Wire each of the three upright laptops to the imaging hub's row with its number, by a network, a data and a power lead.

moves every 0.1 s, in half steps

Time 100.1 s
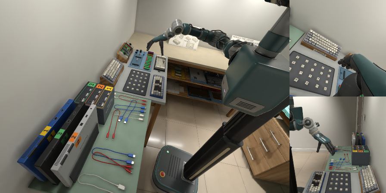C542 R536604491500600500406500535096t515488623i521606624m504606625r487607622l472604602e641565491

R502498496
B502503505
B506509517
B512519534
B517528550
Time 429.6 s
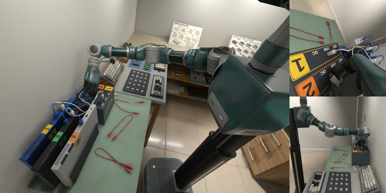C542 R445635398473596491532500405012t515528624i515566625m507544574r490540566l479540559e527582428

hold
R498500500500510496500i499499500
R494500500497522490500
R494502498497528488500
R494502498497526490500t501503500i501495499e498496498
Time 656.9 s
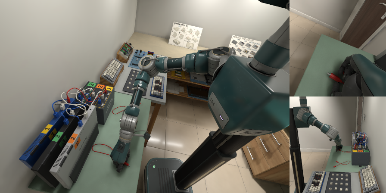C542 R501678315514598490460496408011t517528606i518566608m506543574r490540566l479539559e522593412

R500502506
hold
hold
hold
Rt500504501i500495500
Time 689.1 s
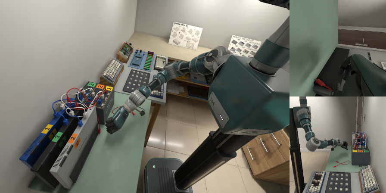C542 R473659354421561501498499400007t517531606i518562608m506543574r490540566l479539560e564608438

R476548500504512506500
R482524499
R496506498
hold
hold
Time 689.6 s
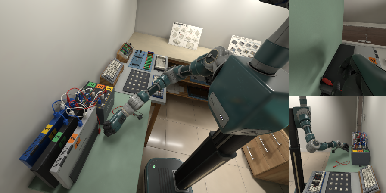C542 R470663355420559505494500400007t517531606i518562608m506543574r490540566l479539560e565614433

R492508501494504504500t500497500i499504500
R484516501489508511500
R482522501485508513500
R484520501485506513500
R486518501489504511500
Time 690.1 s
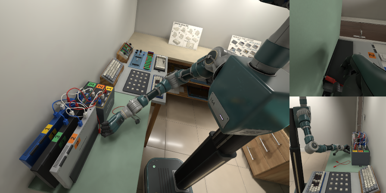C542 R465667356415553503489488401011t517529606i517566608m506543574r490540566l479539560e569620428

R488514501495504506500
R490510501
R492506499
hold
R500500498
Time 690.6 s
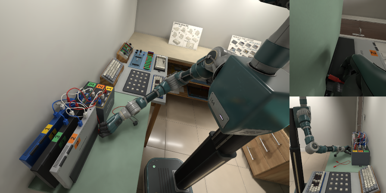C542 R463669356414551503488487402011t517529606i517566608m506543574r490540566l479539560e569621425

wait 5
R502500496
hold
hold
R502498500
R500500500
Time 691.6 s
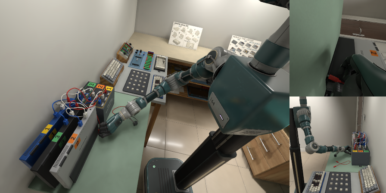C542 R463670356414551503488487402011t517529606i517566608m506543574r490540566l479539560e568622425

R496502498
R490506499
R488506499
R492506499
R496502498
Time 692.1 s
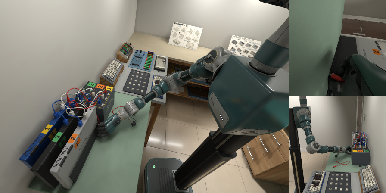C542 R460671356414551503488487402011t517529606i517566608m506543574r490540566l479539560e566621424

R498500498
hold
hold
hold
Rt501505500i501495500
hold
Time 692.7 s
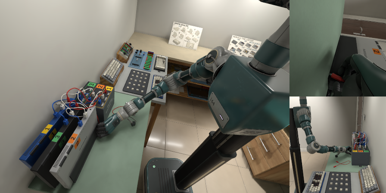C542 R460671356414551503488487402008t518531606i518564608m506543574r490540566l479539560e565621424

Rt500504500i500495500
Ri500495500
Ri501495500
Rt500501500i501495500
Rt500499500i500499500
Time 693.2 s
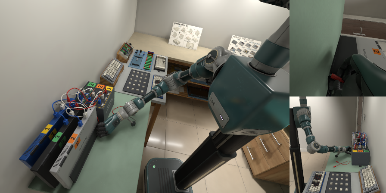C542 R460671356414551503488487402002t517533607i519557608m506543574r490540566l479539560e565621424

Rt500501498i500498498m500500499l500500499
Rt501504497i501496497m500500497r500500497l500500498
Rt501505497i501495497l501500497
Rm500500497r500500497
Rt500505499i500494498m500500497r500500497l501501497
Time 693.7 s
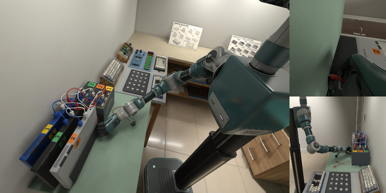C542 R460671356414551503488487402001t518535605i519557607m507544570r490540563l479539557e565621424

Ri501494498m500500497r500500497
Rm500500497r500500497l500500498
Rm500500497r500501497l500500498
R504498498t501508496i501491495m500500497l500500498
R512492497t502510495i502490494m500500497r500501498l500501498
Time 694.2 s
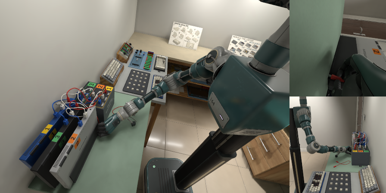C542 R460671356414551503488487402000t517535606i519556608m507544565r490541558l479540553e566621424

R518484497t501511495i502489494r500501498
R522476494m500501498l500501499
R524468496r499501499l500501499
R524454496502498498500m500501499r499501499
R524440498502498496500
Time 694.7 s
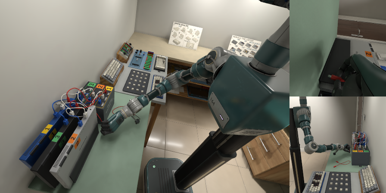C542 R466663355415552503489488401000t517535606i519556608m507545563r490542556l478541551e570620427

R522426500502496496500
R524418502504496496500
R522410504504496496500
R519404507504496496500
R513398509504494496500
